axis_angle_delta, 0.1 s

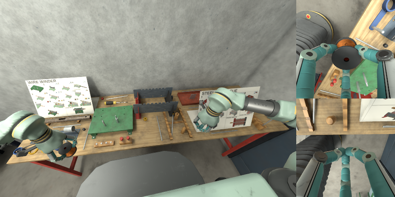R 340 -359 987, 0 0 -100, -55 -83 0, 0, tips 0 -8 147, 7 3 147, -6 4 147. L 341 353 988, 0 0 -100, 56 83 0, 41, tips 0 29 147, 25 -13 146, -26 -13 146. Base. Camera 108 -18 1524, 68 -11 -72, -16 -99 0

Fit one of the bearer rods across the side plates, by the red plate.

right position: -0.1 0.1 0.1; rotation: -0.88 -0.47 0.08 0.1; gripper: 0.0; thumb: 0.0 0.3 -0.2; index: -0.4 -0.3 -0.3; middle: 0.5 -0.2 -0.3
left position: -0.1 0.1 0.1; rotation: -0.85 -0.52 0.08 0.2; gripper: 2.6; thumb: 0.0 -2.6 -1.2; index: -2.1 1.9 -1.2; middle: 2.3 2.1 -1.4
base: 2.0 -3.1 -1.7
